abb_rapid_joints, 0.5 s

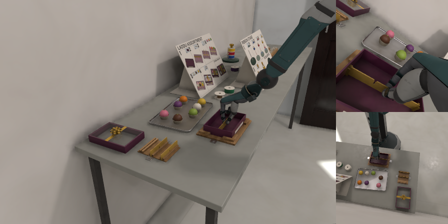R joints 63 45 106 -13 12, 353 -529 35, 16 -3 -99, 29 -95 8, 0, tips 15 39 125, 17 52 126, 6 45 65. Torso joints 643. Base. Camera 1067 141 548, -49 -75 -44, -83 55 -3
MoveAbsJ [63.1,44.7,106.3,-13.1,12.4], vmax, fine, tool0;
g_MoveTo 0.0;
Set_thumb [15.3,38.7,124.8];
Set_index [16.7,52.3,125.5];
Set_middle [6.3,44.8,64.7];
Set_torso [642.9];
Set_base [0.0,0.0,0.0];

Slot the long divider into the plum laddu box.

g_MoveTo 9.6;
Set_thumb [15.1,30.2,123.9];
Set_index [14.4,67.3,124.8];
Set_middle [6.3,43.8,71.7];
